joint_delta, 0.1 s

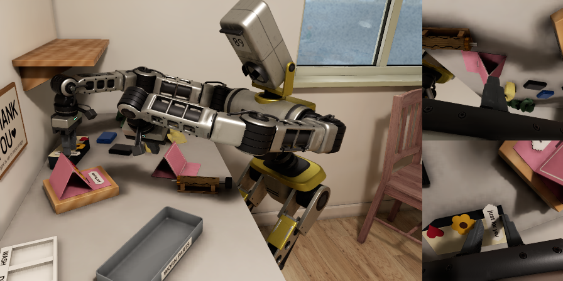R joints 107 38 -105 50 -80 93 -127, 582 -364 68, 5 -4 -100, 67 74 0, 35. L joints 102 -2 -86 49 -49 100 -88, 433 -89 126, -46 -33 -83, 55 -83 3, 0. Torso joints 226. Base. Camera 880 633 523, -62 -67 -40, -75 67 4

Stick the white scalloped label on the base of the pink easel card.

R489485503464510510481500 B500500500
